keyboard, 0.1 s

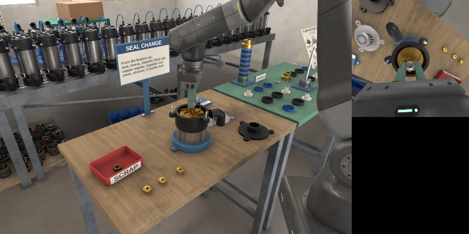R 52 369 769, 0 100 0, -22 0 -97, 23. Camera 534, 0 49 87, 100 1 0

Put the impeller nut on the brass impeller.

> z11
